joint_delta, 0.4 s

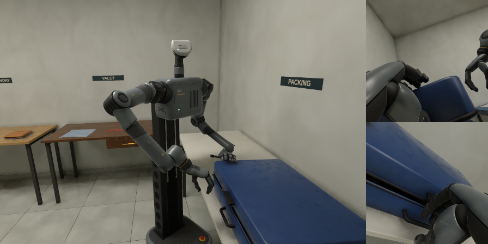R joints 54 82 -103 107 -68 -9 145, 457 -205 167, 13 10 -99, 78 60 17, 28, tips 17 25 124, 26 69 125, 6 69 125, -15 69 121. L joints -30 12 -5 97 134 -58 -114, 366 81 155, 55 -75 -38, -42 14 -90, 92, tips 18 3 123, 29 -105 124, 6 -107 125, -18 -107 121. Torso joints 851. Base. Camera 1067 -859 723, -73 64 -25, 66 75 -2

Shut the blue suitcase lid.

R502500498501502499498500t500500500i500500500m500500500r500500500 L498500502496500496499504t500505499i500498499m500500500r500500500 B500500500
